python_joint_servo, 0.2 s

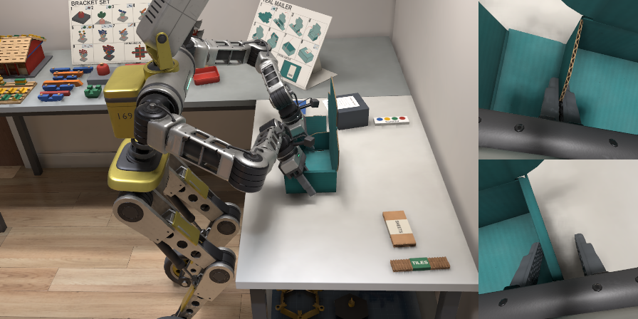R joints 78 31 -101 113 39 -91 92, 465 -131 30, 54 -24 -81, -13 -97 20, 46. L joints 72 35 -91 110 46 -79 81, 468 103 20, 44 1 -90, 2 -100 0, 2. Torso joints 318. Base. Camera 422 -1373 1017, -11 81 -58, 99 8 -8
right.servo_j([1.354, 0.542, -1.763, 1.966, 0.683, -1.590, 1.602])
right.gripper.move(0.046)
left.servo_j([1.249, 0.605, -1.594, 1.923, 0.797, -1.385, 1.422])
left.gripper.move(0.002)
torso.move(0.318)
base.move(0.000, 0.000, 0.000)

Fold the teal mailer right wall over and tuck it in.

right.servo_j([1.323, 0.538, -1.802, 1.937, 0.619, -1.565, 1.626])
left.servo_j([1.243, 0.612, -1.598, 1.920, 0.796, -1.372, 1.415])
left.gripper.move(0.000)
torso.move(0.316)
